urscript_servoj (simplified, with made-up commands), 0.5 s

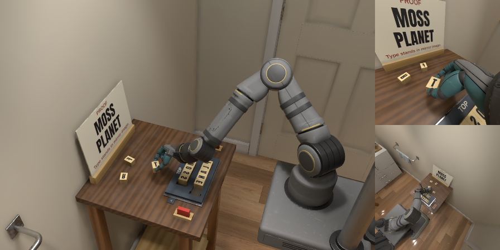R joints 42 49 57 121 49 -50 -5, 561 45 67, 52 38 -76, 55 -83 -3, 16, tips 13 19 104, 12 58 105, 6 37 54. Torso joints 579. Base. Camera 158 845 1021, 26 -71 -66, -94 -35 1
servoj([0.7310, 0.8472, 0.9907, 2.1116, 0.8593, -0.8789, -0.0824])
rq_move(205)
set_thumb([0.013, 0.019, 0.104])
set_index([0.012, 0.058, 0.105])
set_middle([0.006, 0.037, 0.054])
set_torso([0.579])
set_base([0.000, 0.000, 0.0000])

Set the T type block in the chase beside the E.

servoj([1.3580, 0.8000, 1.1816, 2.3948, 0.2246, -0.0719, -0.2627])
rq_move(252)
set_thumb([0.014, 0.036, 0.100])
set_index([0.015, 0.042, 0.100])
set_middle([0.006, 0.037, 0.053])
set_base([0.000, 0.000, 0.0002])
